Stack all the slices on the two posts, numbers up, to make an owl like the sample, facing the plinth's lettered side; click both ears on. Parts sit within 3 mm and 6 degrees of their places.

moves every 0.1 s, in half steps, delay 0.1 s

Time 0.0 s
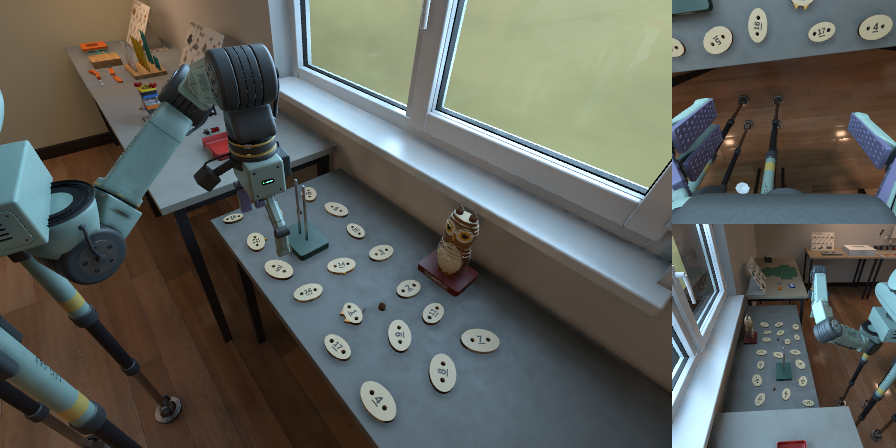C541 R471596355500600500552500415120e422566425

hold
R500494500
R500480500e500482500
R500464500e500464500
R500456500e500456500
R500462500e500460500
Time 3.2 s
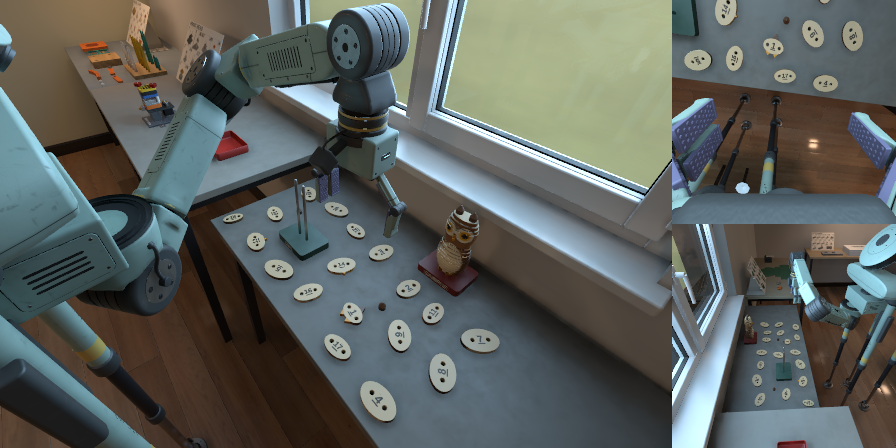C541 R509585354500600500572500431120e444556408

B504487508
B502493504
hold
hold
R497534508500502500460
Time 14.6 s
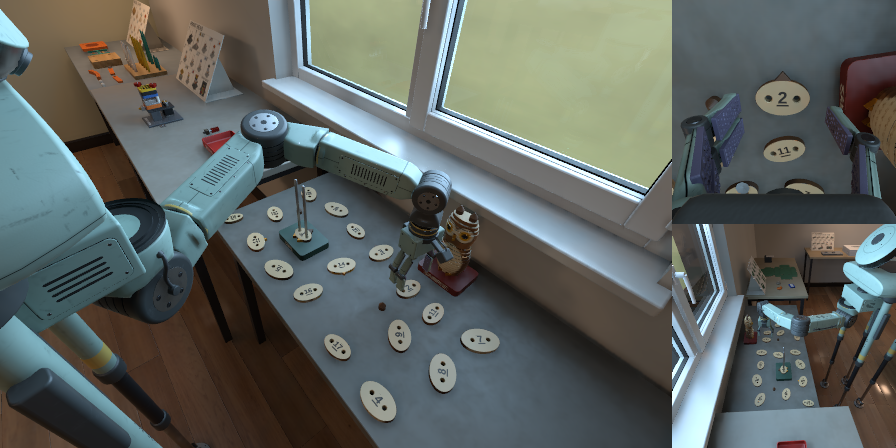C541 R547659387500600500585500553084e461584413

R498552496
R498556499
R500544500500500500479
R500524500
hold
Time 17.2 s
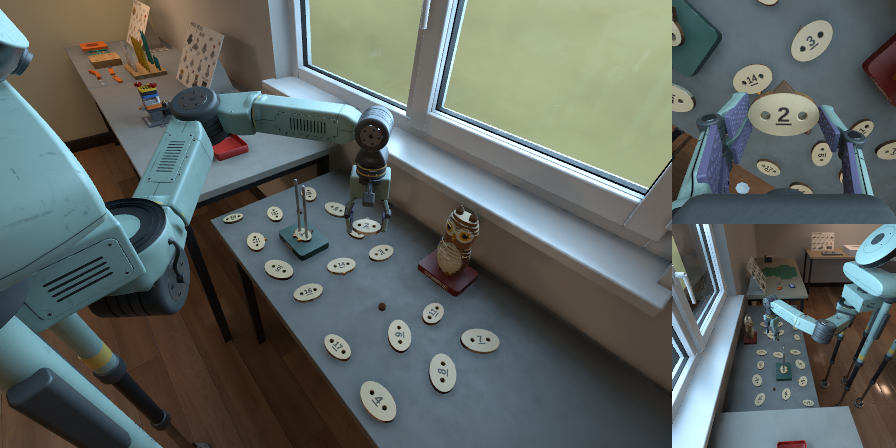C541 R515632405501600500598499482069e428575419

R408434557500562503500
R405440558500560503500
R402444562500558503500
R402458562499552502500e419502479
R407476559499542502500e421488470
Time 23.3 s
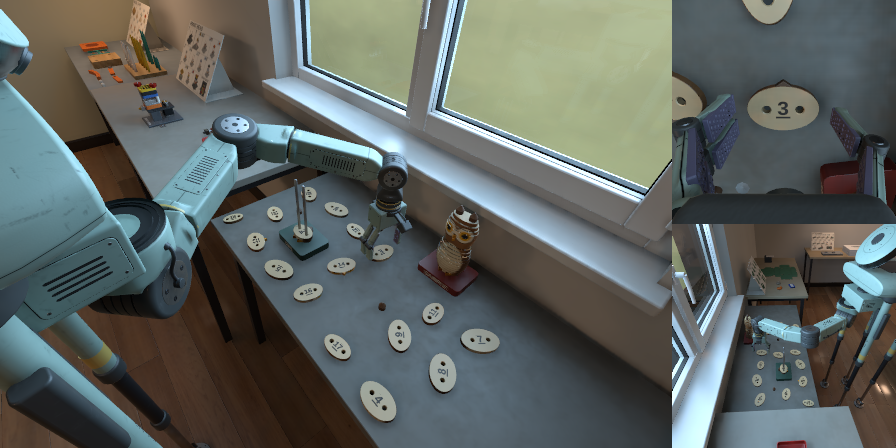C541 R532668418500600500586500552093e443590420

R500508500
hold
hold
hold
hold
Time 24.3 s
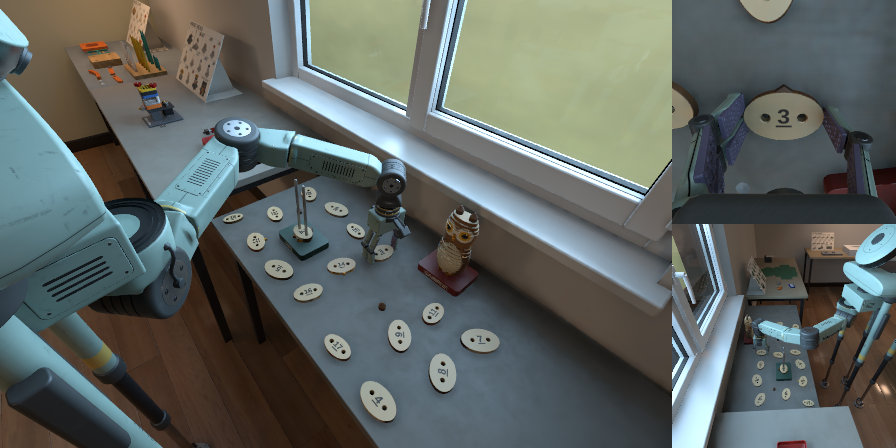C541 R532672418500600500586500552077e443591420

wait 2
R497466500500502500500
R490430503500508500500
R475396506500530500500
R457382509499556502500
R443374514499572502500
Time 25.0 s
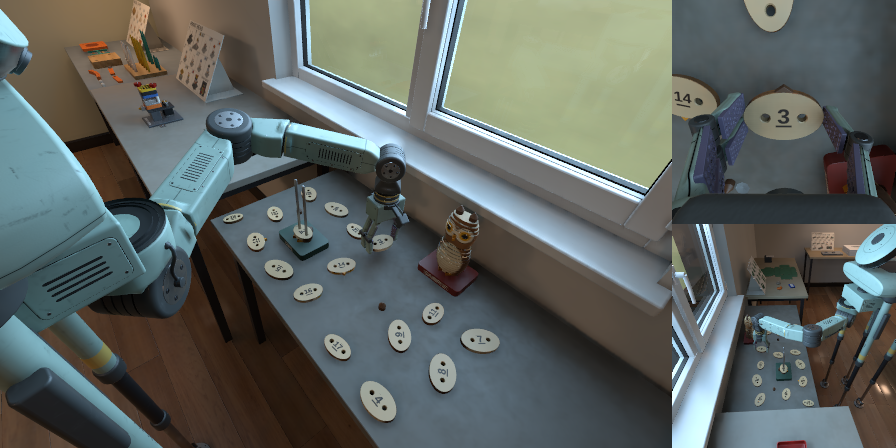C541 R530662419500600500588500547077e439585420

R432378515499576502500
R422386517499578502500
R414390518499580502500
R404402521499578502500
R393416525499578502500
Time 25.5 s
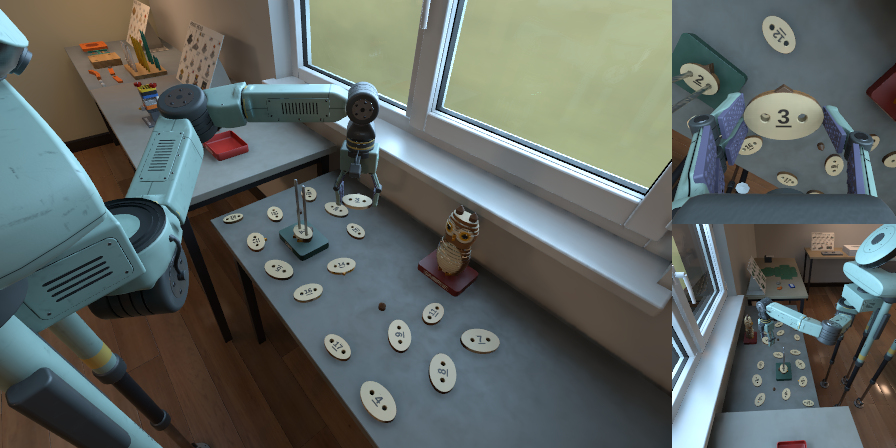C541 R510626423501600500597499474077e420573418

R379446526499576502500
R376476527499568502500
R397502523499544502500
R429516515500518503500
R461514507500506503500
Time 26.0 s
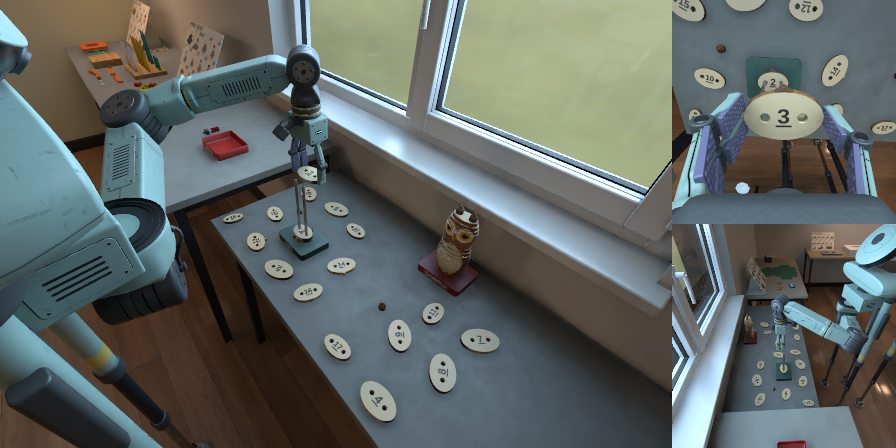C541 R481614429501600500564499423077e394576413

hold
hold
hold
R497510500
R497520500
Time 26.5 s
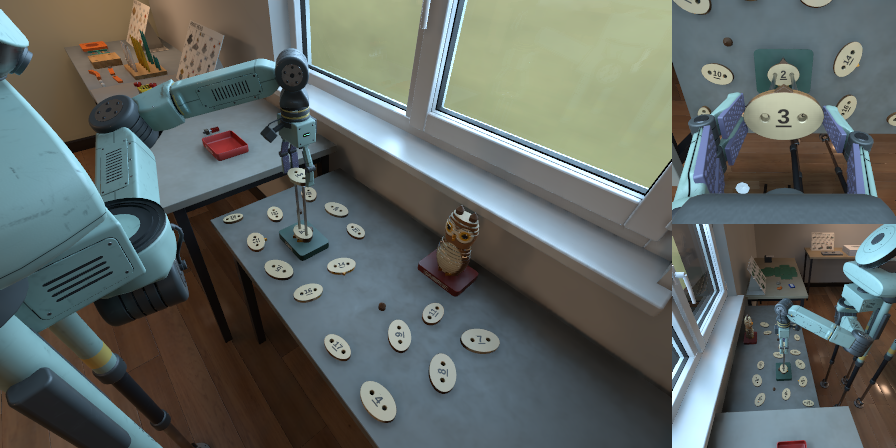C541 R476616430500600500562500421077e390577412

R498524499
R500520500
R500524500501500498500
R500534500504500495500
R498552499512500484500
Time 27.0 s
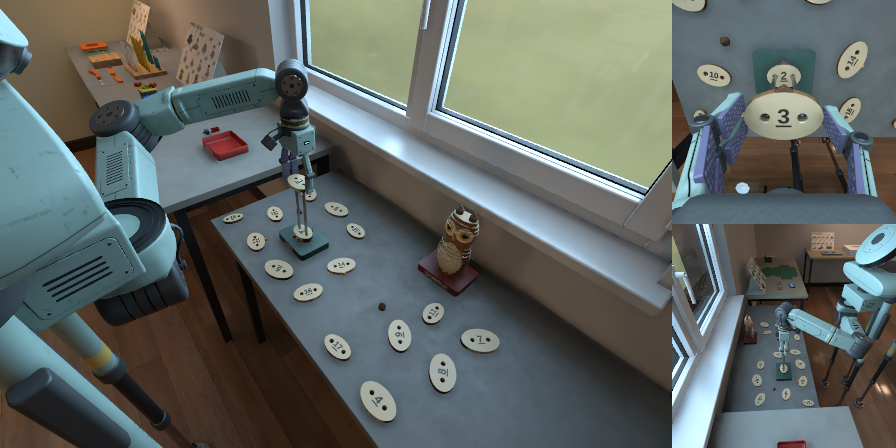C541 R475621430500600500562500421077e389580412

R496564499521500473500
R497568498523500467500
R497572498525500466500
R496574499523500467500
R497574498524500470500
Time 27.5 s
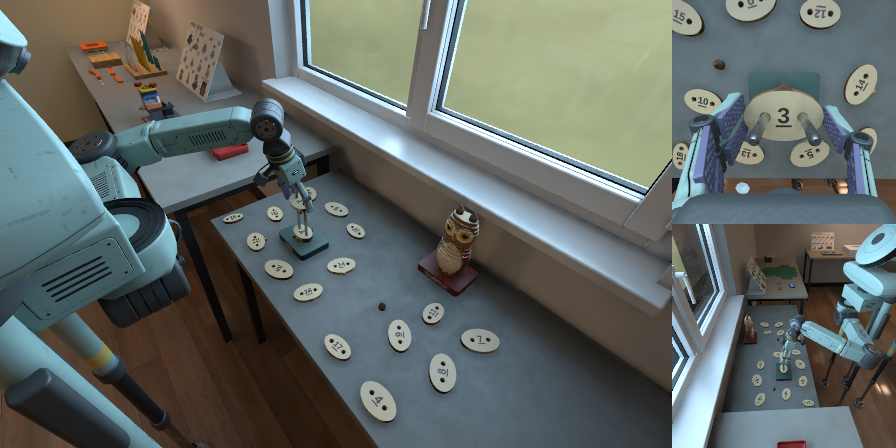C541 R475636430520597516562500421077e372596405

R498574499514500483500
R498576499
R498564499
R498550499500500500510
R500526500
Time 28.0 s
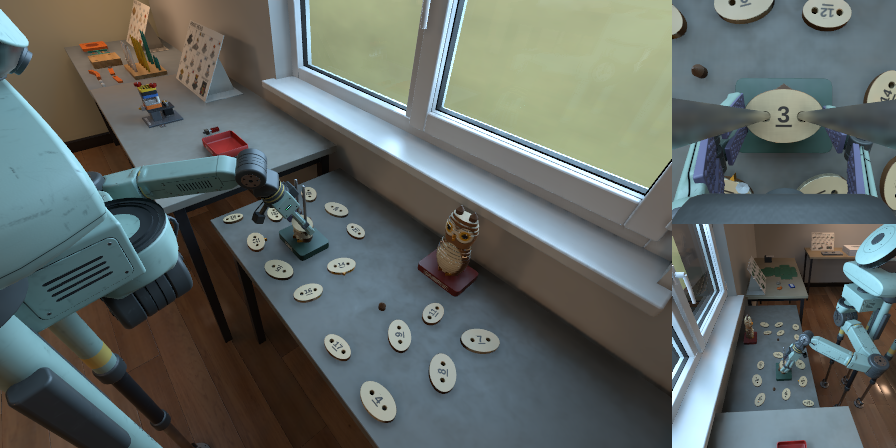C541 R474657429537588529562500421077e363613397

R500508500
hold
hold
hold
R500466500499500502511
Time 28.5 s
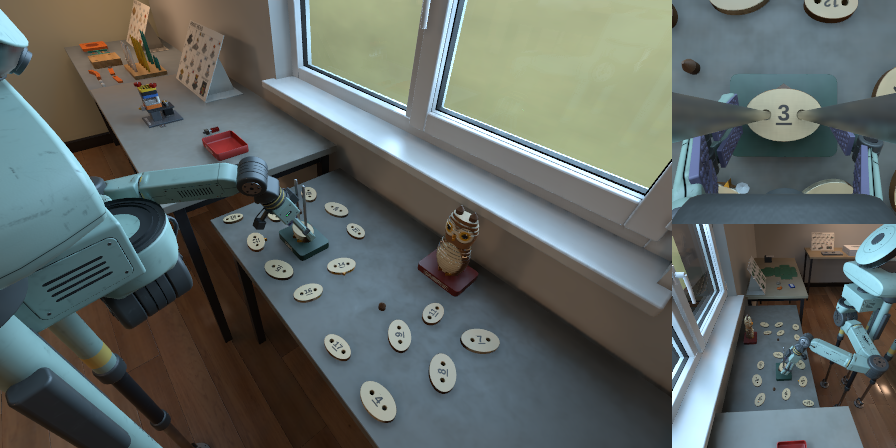C541 R474660429537588529562500421087e363615396

R499430502498500503500
R500400503491500511500e522430530
R502382504484500520500
R505370504474500533500
R506366502468500543500
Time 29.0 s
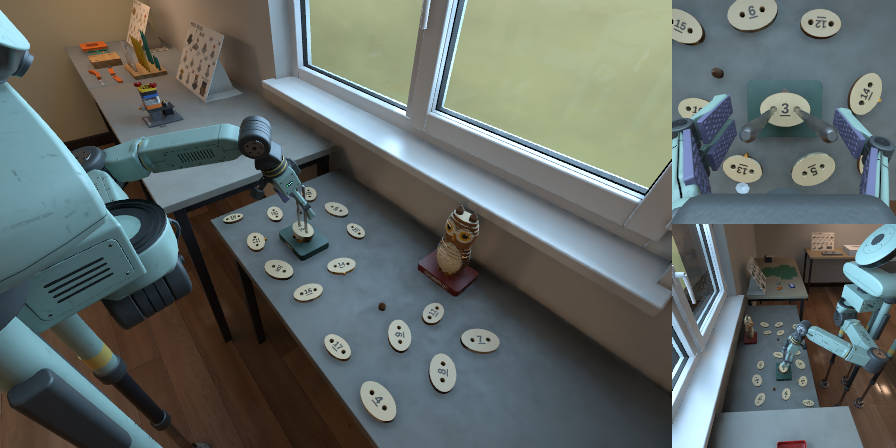C541 R474637430527594521562500422098e368600402

R512368494468502541500
R522380482474502533500
R543426450484500520500
R565478416
R573520399
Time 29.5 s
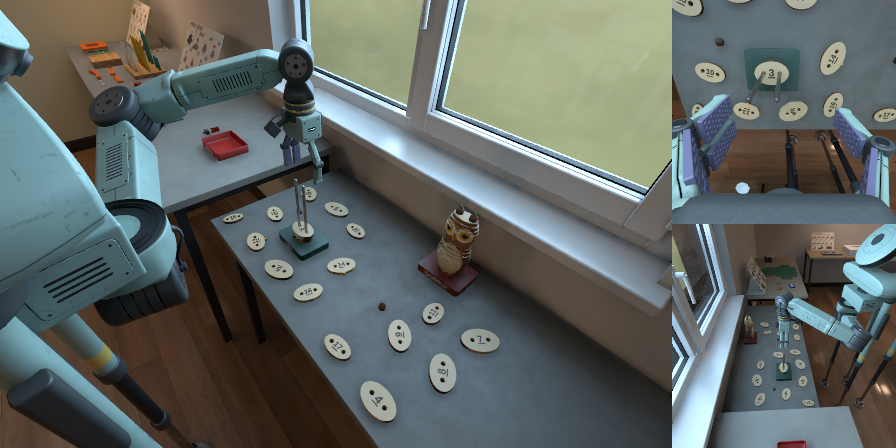C541 R481610423500600500562499422098e393573411

R572538394
R565546396
R562548391e570490512
R556548394e572488509
R553548392e582500509
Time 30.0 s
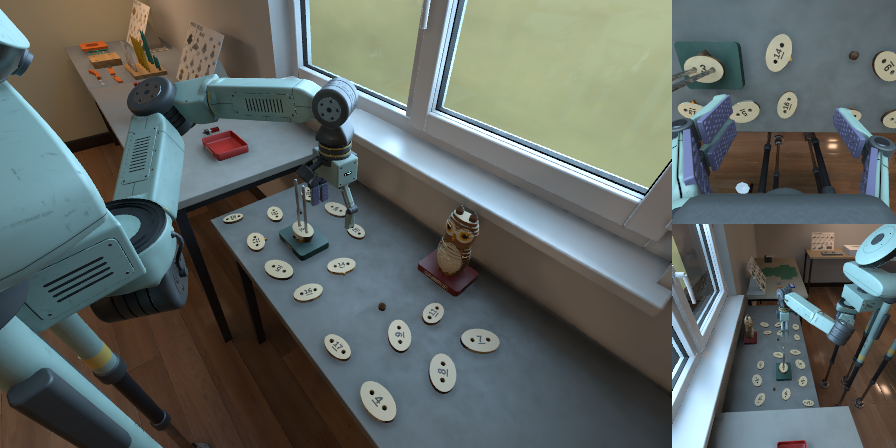C541 R500620394499600500562501422098e411569415

R550550389e593528515
R546550388e599530510
R544552384
R537550386
R534548387
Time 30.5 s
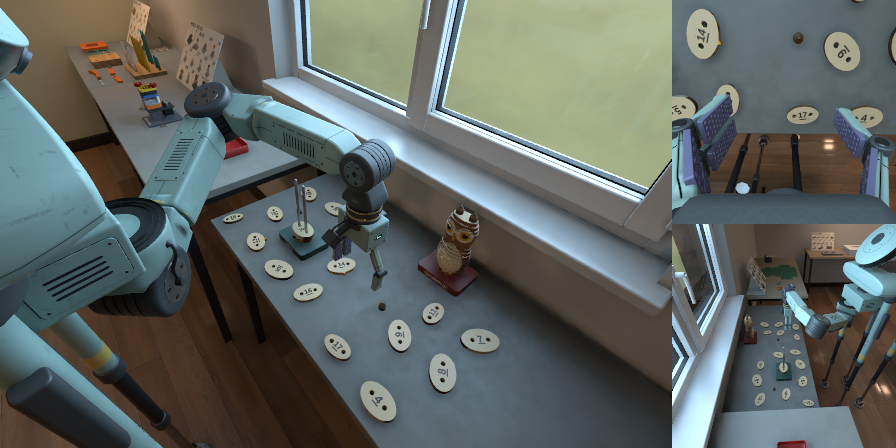C541 R512634364499600500562501422098e437572417

R532550383
R528552382498498499500
R523554385
R519558390
R515564394
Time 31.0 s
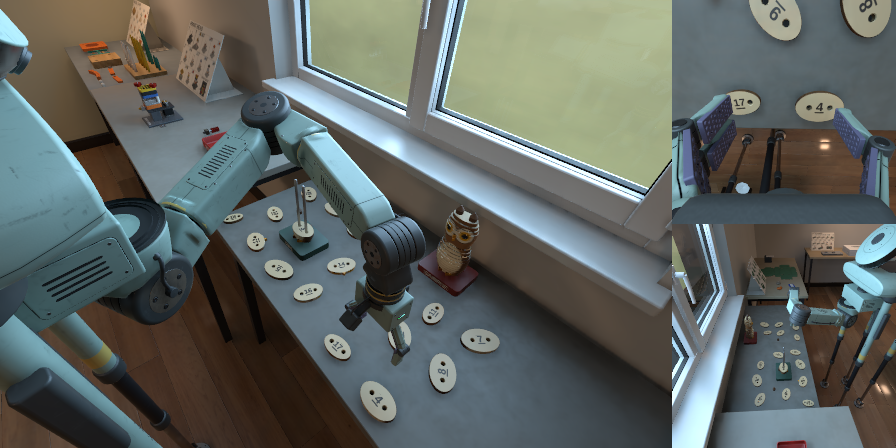C541 R520648332499600500563501422098e466573408

R509558425
R504548457
R502528481
hold
hold
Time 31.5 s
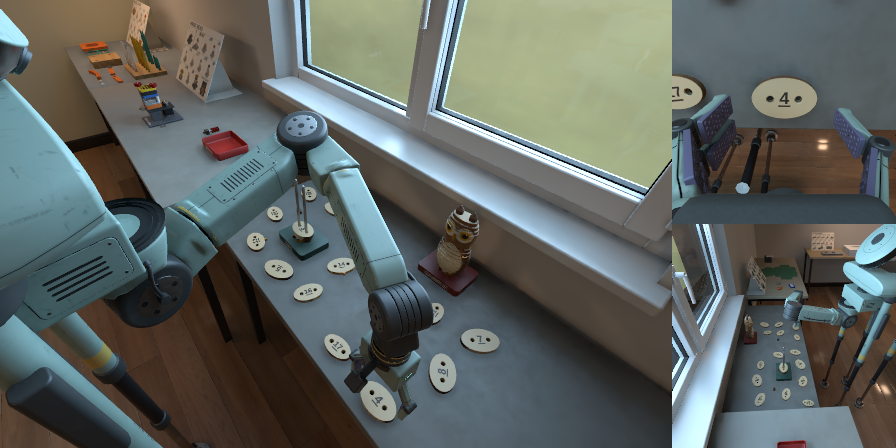C541 R521660318500600500563500422098e484578397

R500500500
R500506500
R498530499
R500554497
R500558497
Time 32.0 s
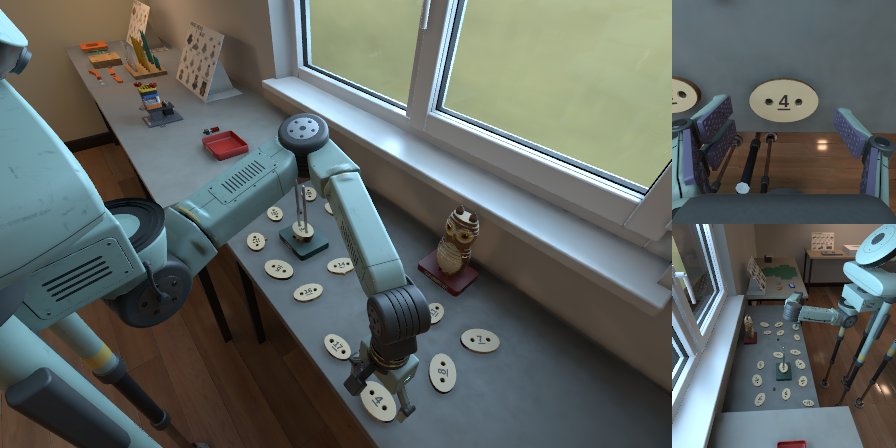C541 R521664318500600500563500422098e484580398

R500546500500500500480
R499524502
hold
hold
hold
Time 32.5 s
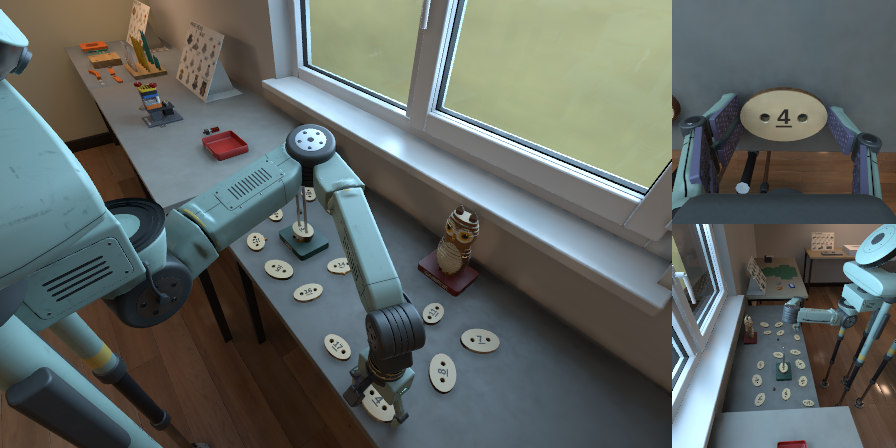C541 R521672317500600500563500422083e486585397

hold
hold
R500500500500500500492
hold
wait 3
R501470506
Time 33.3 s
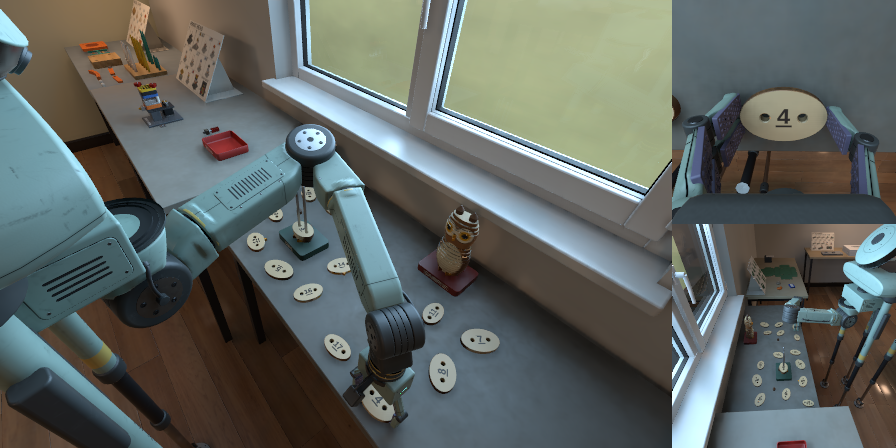C541 R521672317500600500563500422083e486585397

R500440516
R495420545
R491414575
R487418597
R482430609
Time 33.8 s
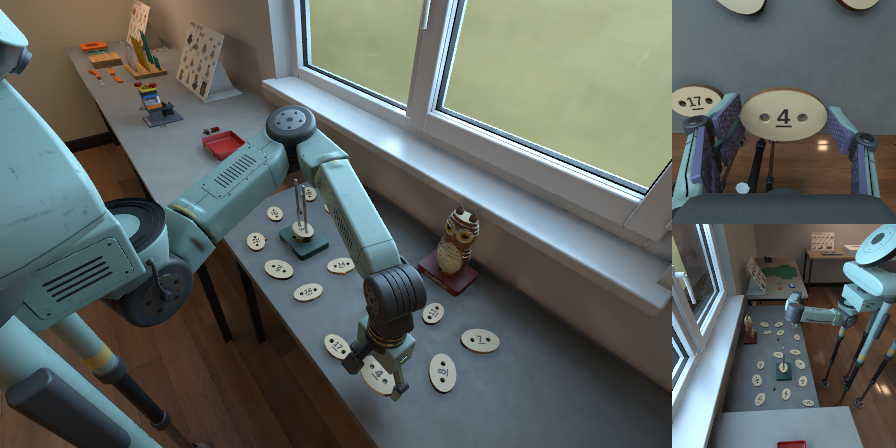C541 R520656327500600499563499422083e475576403

R478440618
R474448620502500501500
R470450622
R465450621
R461452620
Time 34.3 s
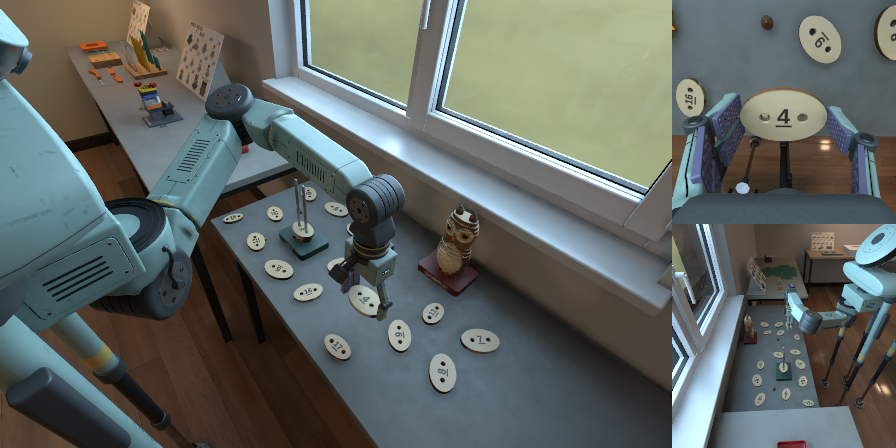C541 R514640357501600499563499422083e444572416

R456452619
R452452618
R450452614502502501500
R445452614
R441452612
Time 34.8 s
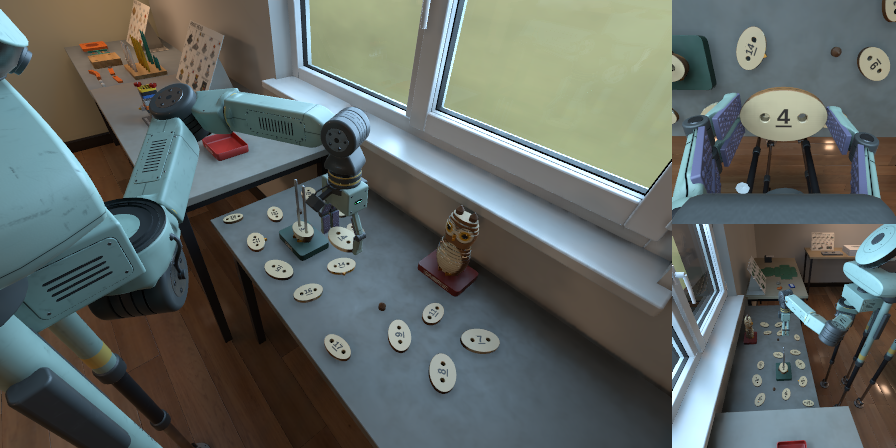C541 R502626389500600499562499422083e416573418

R437454611e424500483
R434460608
R428468609
R431482599
R445500576
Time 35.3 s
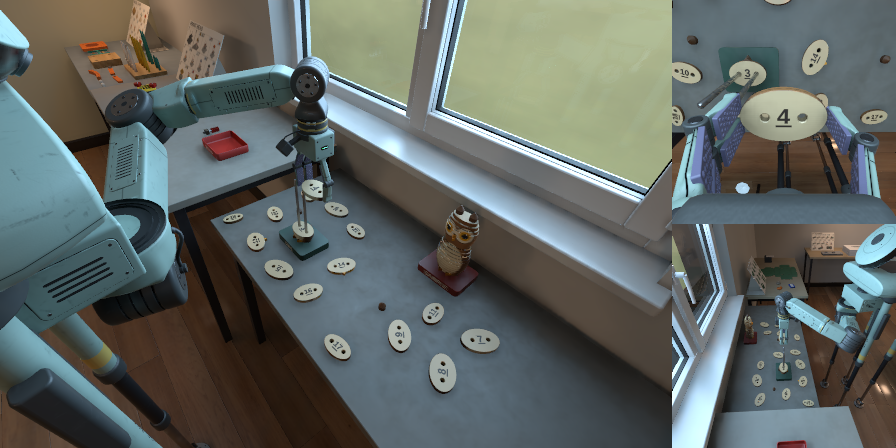C541 R485615418500600499562499421083e397575414

R460514550
R479514527
R493506509
hold
R500500500
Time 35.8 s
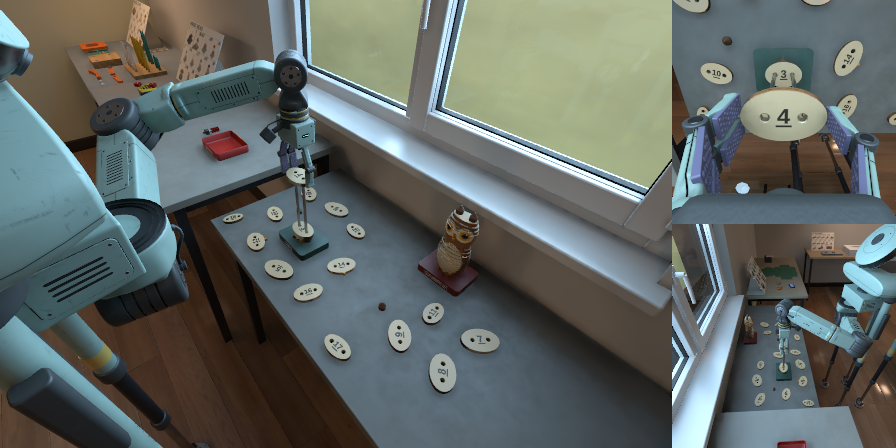C541 R475616430500600500562500421083e390579412

R500502500
R500510500
R500520500
R500522500
R500524500501500498500
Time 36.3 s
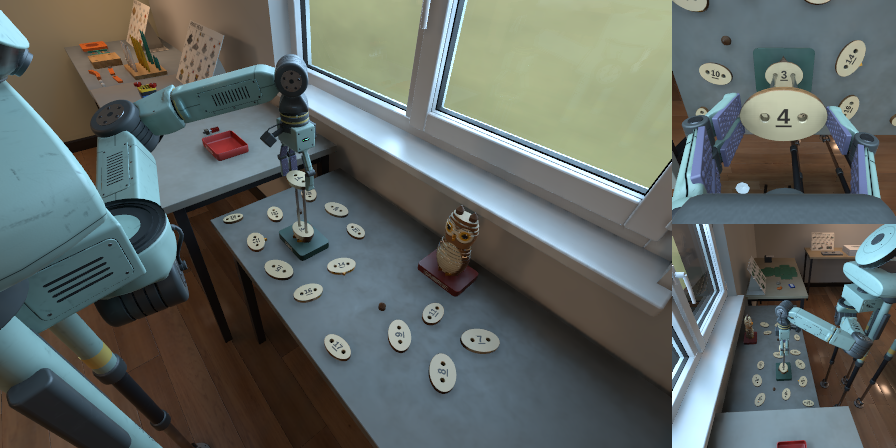C541 R475619430500600500562500421083e390580412

R500534500505500494500
R500550500510500487500
R497564500519500477500
R496574499526500467500
R498576499527500463500
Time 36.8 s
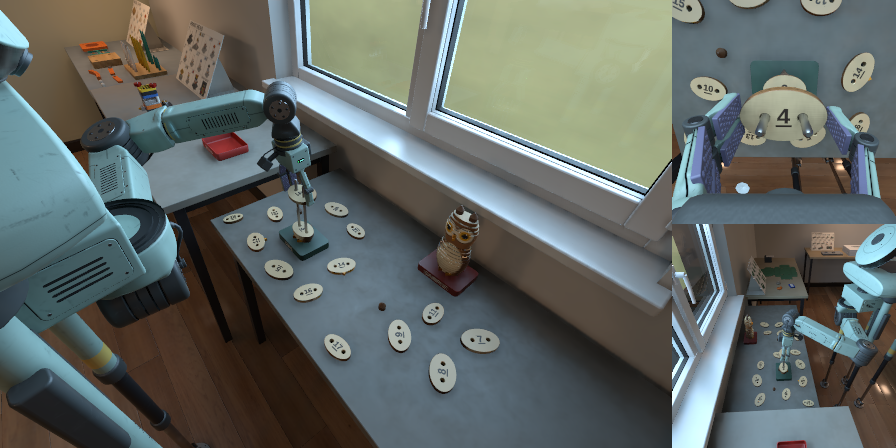C541 R475632430513599511562501421083e382588410

R498578499525500466500
R498582499518500474500
R498582499514500483500
R500570497506500492500
R501552498501500498510
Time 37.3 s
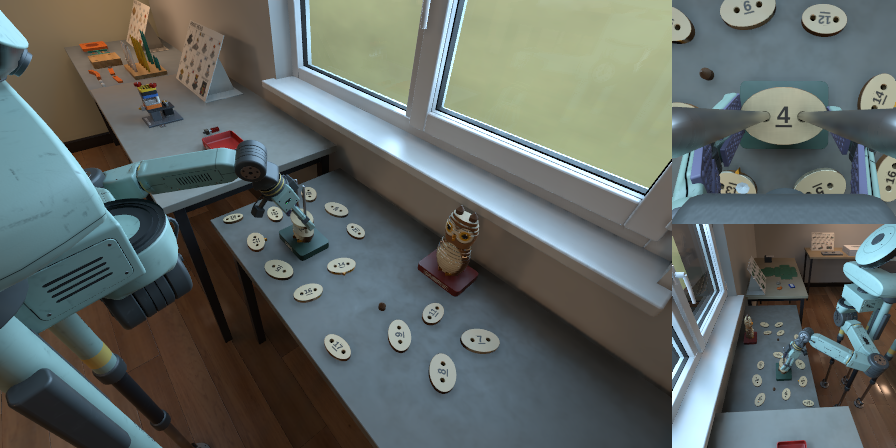C541 R474653429537588529562500422083e364611398

R500530500499500502509
hold
hold
hold
hold
R500466500500500500510
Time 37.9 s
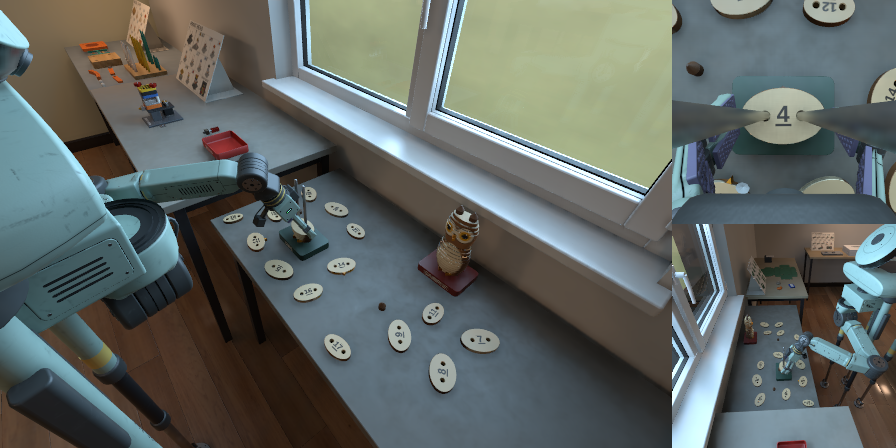C541 R474658429537588529562500421092e363615397

R499430502499500502500
R499400502490500513500
R502382504480500525500
R505370504470500538500
R504368501466500542500
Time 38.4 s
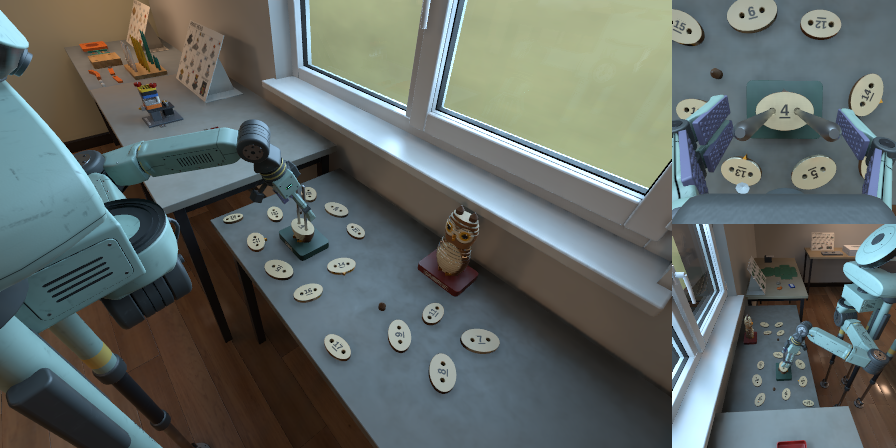C541 R474639430529593523562500422102e369599403

R502374488470500538500
R491388473476498530500
R474456446486492517500
R460530425495482506500
R462582429499476502500
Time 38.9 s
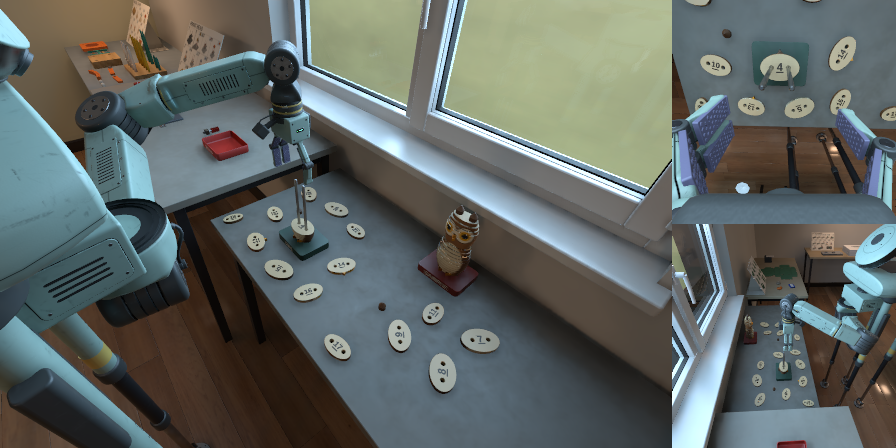C541 R472611424501600500565500424102e386575409

R467608438499472502500
R473620448499472502500
R475618454498472499500
R476618456498474499500
R480612461500476500500
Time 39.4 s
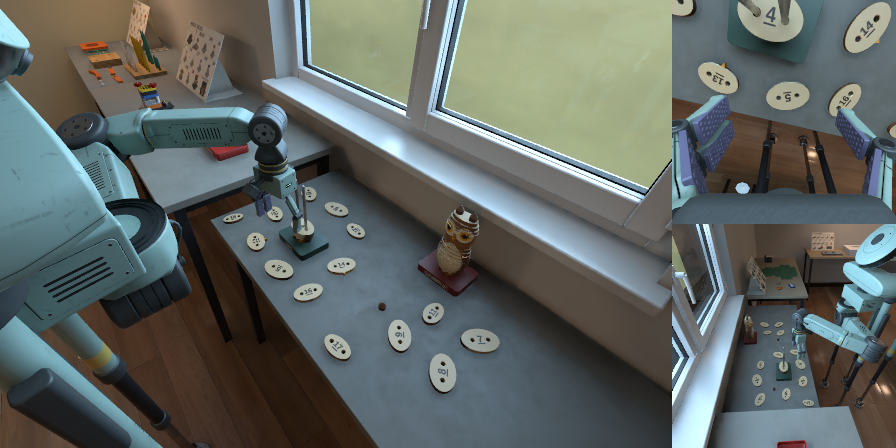C541 R464639408500600500581500442102e374585405

R487592472500484500500
R492566484
R495530493
R500508497
R500500500
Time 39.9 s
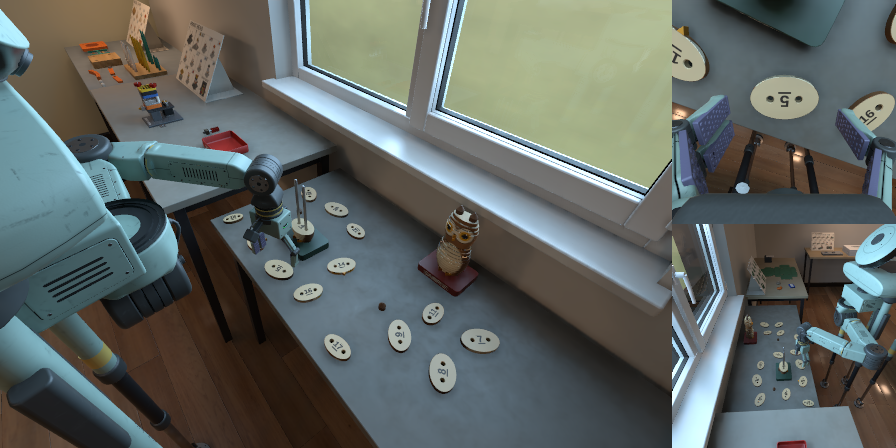C541 R461660401500600500588500452102e370594403

hold
R500504500
R500528500
R500554500
R500556500
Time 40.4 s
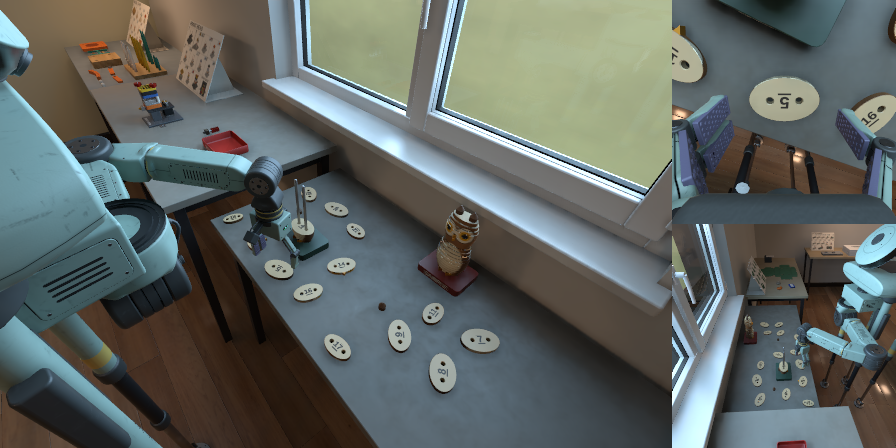C541 R461663401500600500588500452102e370595404

R501544498500500500478
R501522498
hold
R500500500
hold
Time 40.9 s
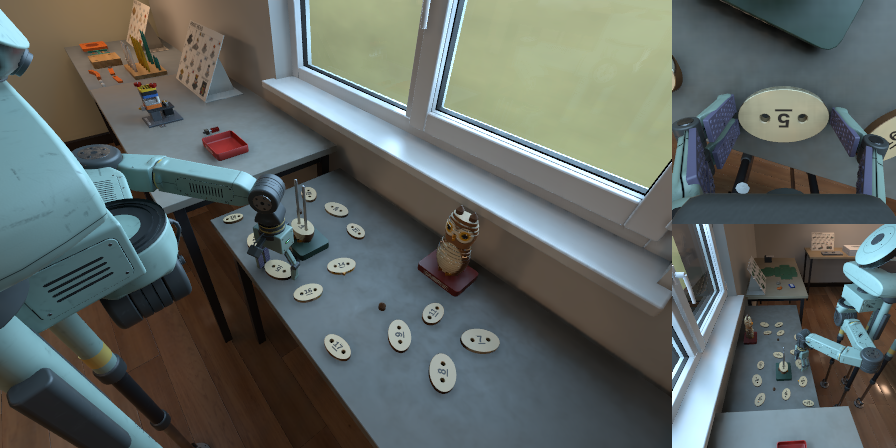C541 R461672401500600500588500452088e371600405

hold
hold
R500500500500500500492
hold
hold
hold
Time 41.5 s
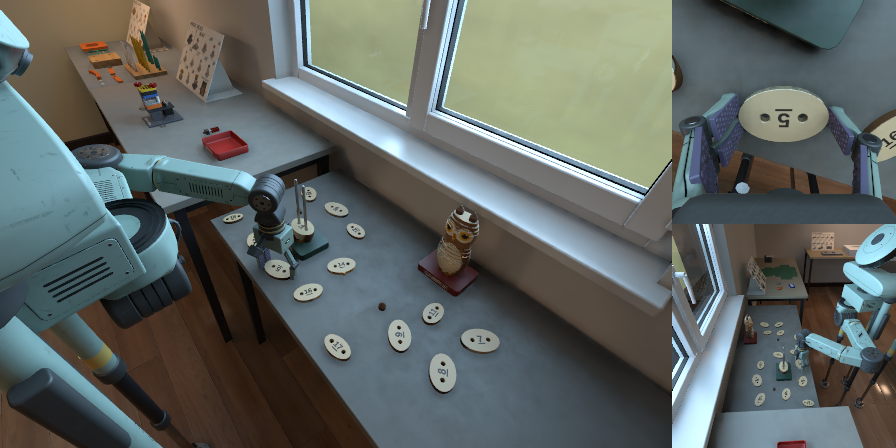C541 R461672401500600500588500452086e371600404

hold
R500472500500494500500
R500442503500486500500
R502422504500460500500
R502416504500430500500
R502418507499414502500
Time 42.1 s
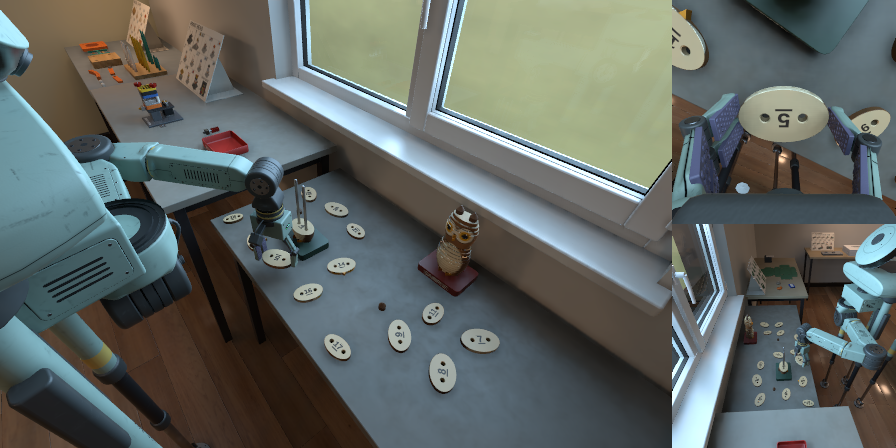C541 R461659402500600500596500472086e371594404

R502424507497412500500
R504426508498410499500
R504428508500410500500
R505428509500408500500
R505428509500410500500
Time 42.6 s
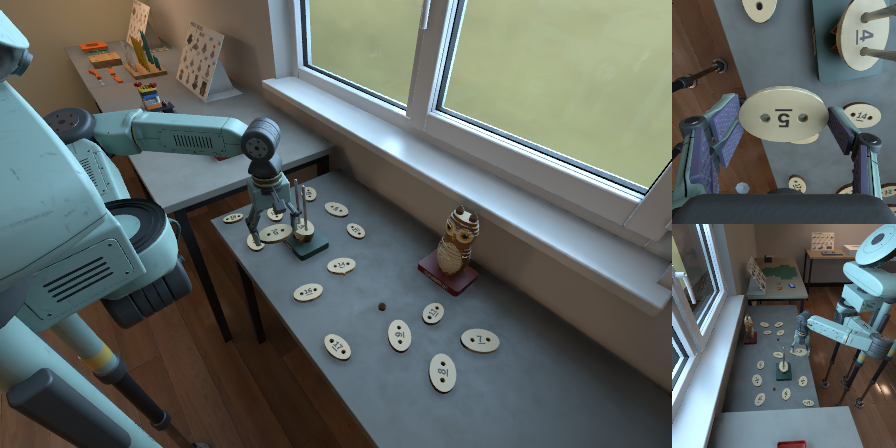C541 R462639403500600500585500553086e371579401

R508430516500412500500e509460492
R509432520500412500500e512470497
R514438527500414500500e519480505
R518442535500412500500e526476506
R522454546500412500500e532486515
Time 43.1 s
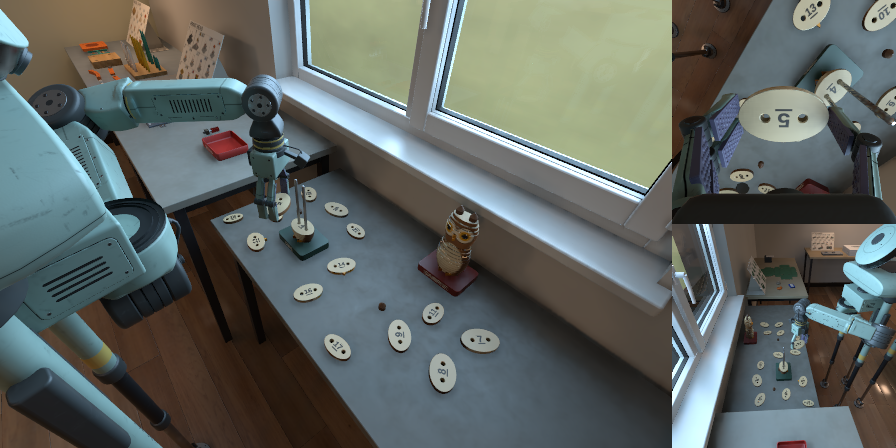C541 R464622408500600500526500597086e374568399

R528466555500412500500e536484516
R534482566500412500500e543498526
R536494570500420500500e542504528
R531508563502444501500e538504526
R524518550503472500500e529504518
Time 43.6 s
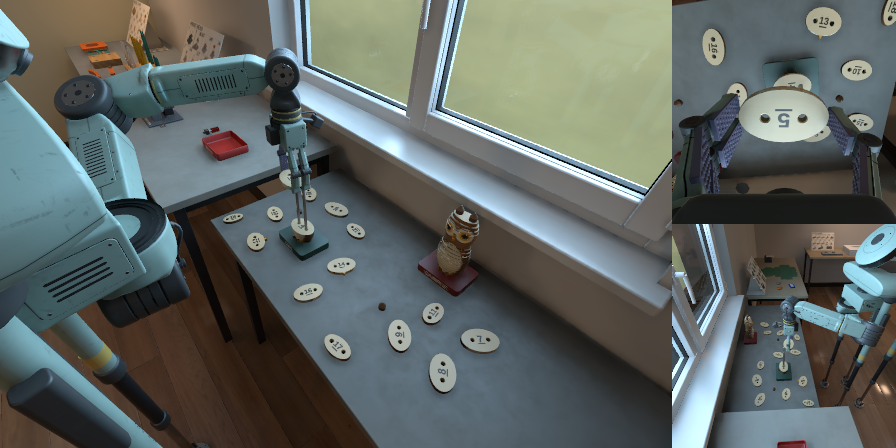C541 R473614425500600499444501583086e385566404

R515514530503490500500
hold
hold
hold
R498510499
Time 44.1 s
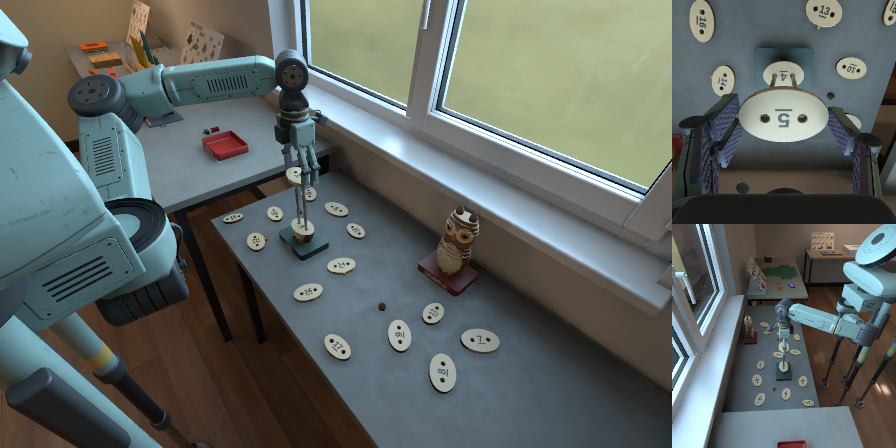C541 R475616430500600500438500578086e389566407

R498520499500502500500
R498522499
R500522500
R500530500498500503500
R500544500493500509500
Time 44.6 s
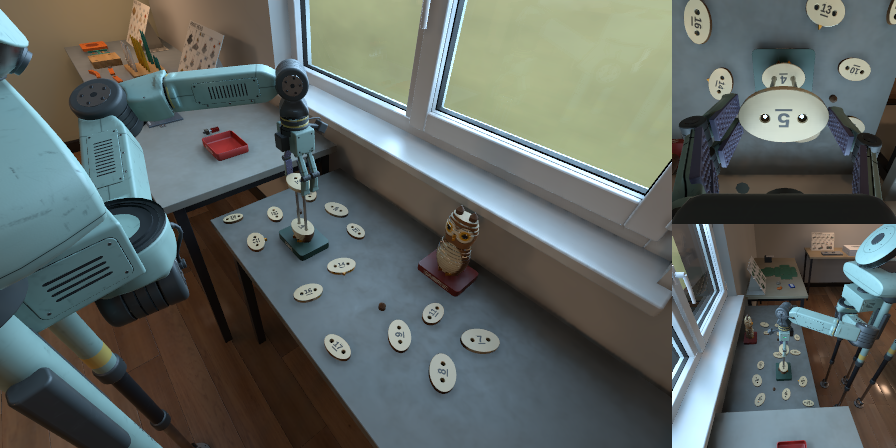C541 R475621430499600500438500579086e388568407

R502558501484500520500
R503570502476500530500
R503576502473500534500
R503578502475502534500
R503580502479502529500e573538527
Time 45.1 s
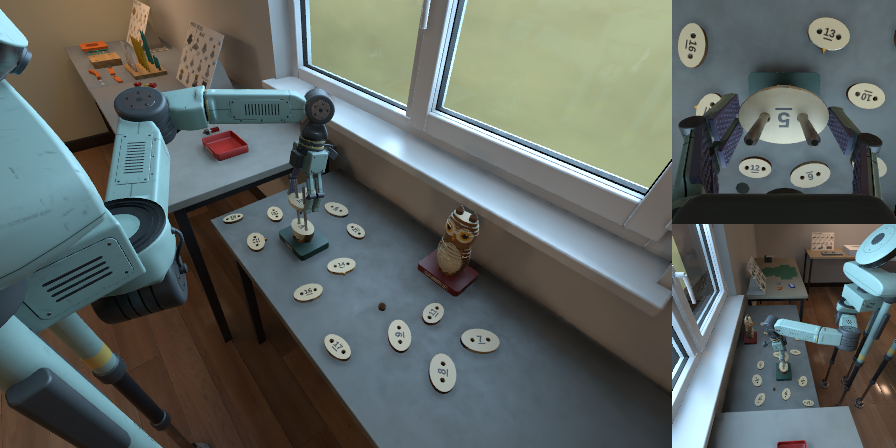C541 R476638431476595480438501579086e402574415

R502578501484500523500e563522517
R502566501490500513500e541514510
R502552501496500505510
R500530500
hold
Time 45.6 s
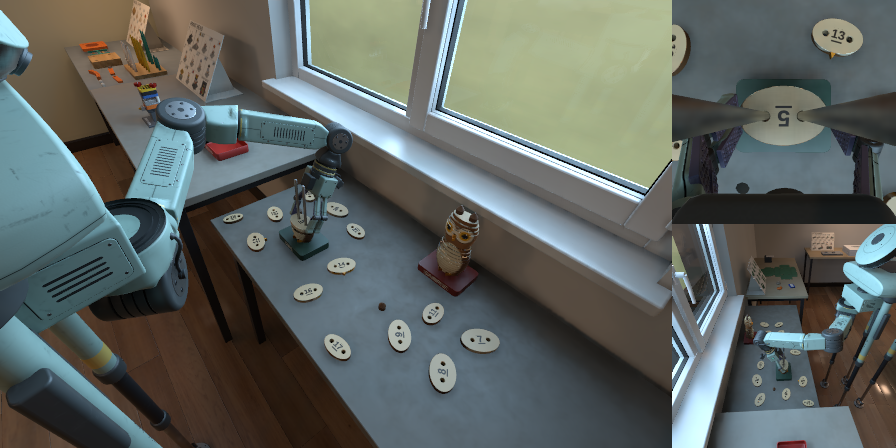C541 R476656431463588470438500579090e416581420

hold
hold
hold
R500464500501500498507
R500424500504500495500
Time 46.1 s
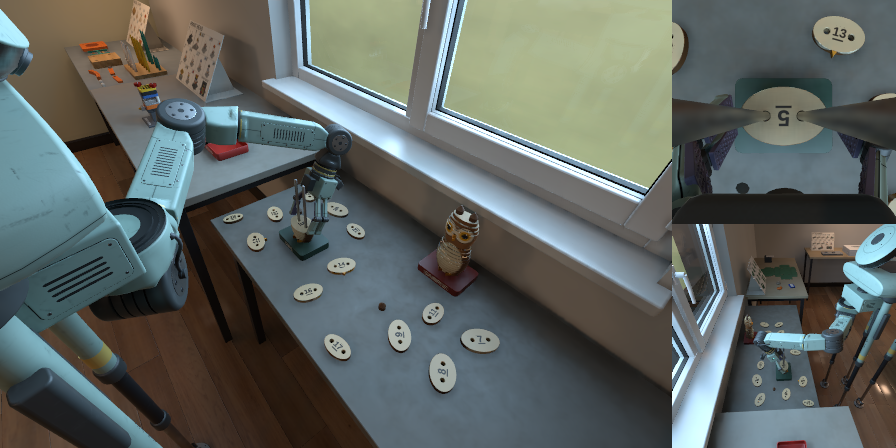C541 R476655431463588471438500579096e415581420

R498386499515500481500
R495370496527500466500
R494362495533500455500e389448450
R498364503535500453500e397476453
R517390537523498467500
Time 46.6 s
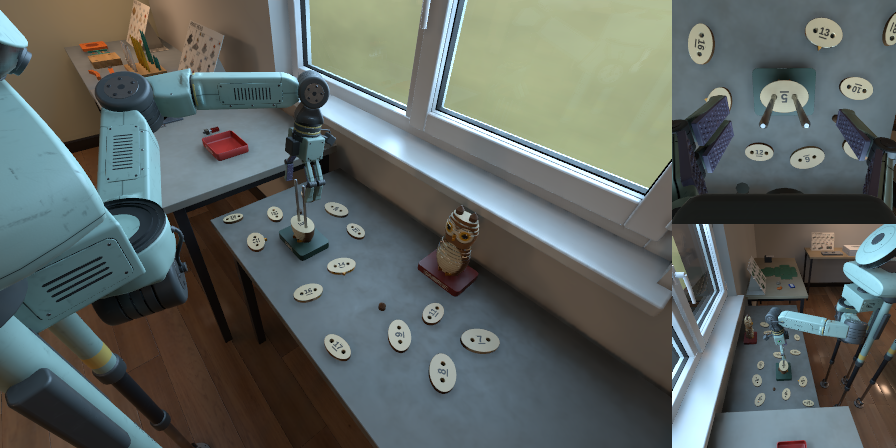C541 R475622430489599491439500579103e399566411

R542426569511494486500
R562478595504490495500
R567526605501486498500
R559572593500484500500
R550604578500482500500
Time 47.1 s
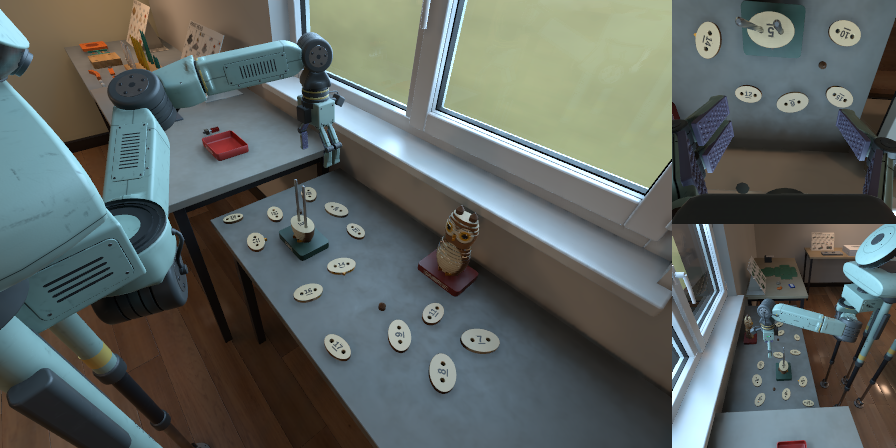C541 R488614451500600499432501574103e405565412

R537622560503482500500
R531630548503482500500
R526634541501484498500
R523632536501486498500
R516610525503490500500
